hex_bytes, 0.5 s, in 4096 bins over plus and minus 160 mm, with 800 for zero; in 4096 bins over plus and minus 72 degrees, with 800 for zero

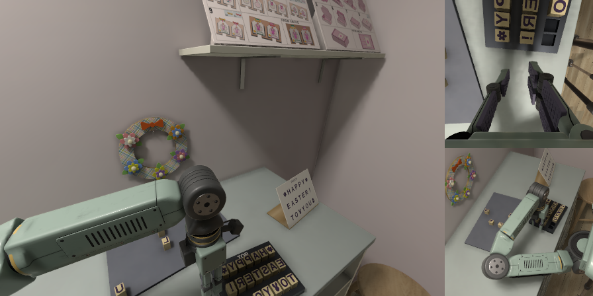R -33 443 258, 1 100 1, 48 0 -87, 31. Base. Camera 532, 0 41 91, 100 0 0

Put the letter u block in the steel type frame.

23245181A7F87F7763BED800800800
